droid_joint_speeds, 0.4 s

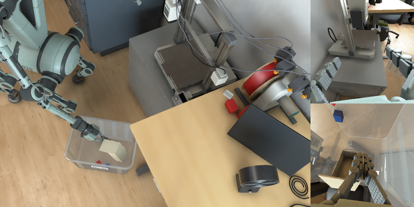R joints 28 21 -93 29 -64 -26 -22, 576 -305 156, 77 -5 -64, 7 100 1, 2. L joints 98 -21 109 113 -36 -115 65, 609 294 758, 74 -56 -36, -55 -82 14, 116. Torso joints 152. Camera 850 -812 1794, -4 46 -88, 96 27 9

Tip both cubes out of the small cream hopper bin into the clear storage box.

[0.01, 0.14, 0.07, 0.26, 0.13, 0.02, -0.12, 1.00, 0.00, 0.00, 0.00, 0.00, 0.00, 0.00, 0.00, 0.00, 0.000]
